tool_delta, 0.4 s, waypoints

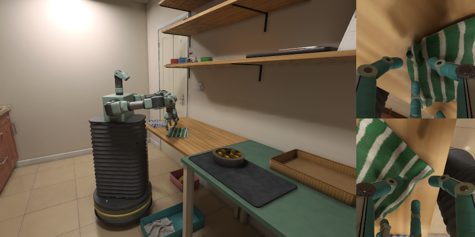R -75 473 1572, -1 100 0, -100 -1 -7, 51, tips 0 -33 147, 29 17 146, -29 17 146. L -56 473 1726, -1 100 0, 98 1 20, 50, tips 0 33 147, 28 -17 147, -29 -17 147. Base. Camera 546, 0 24 97, 100 -1 0

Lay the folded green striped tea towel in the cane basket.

R501502527500500515499t500500500i500500500m500500500 L498499527500500529499t500500501i501500500m500500500
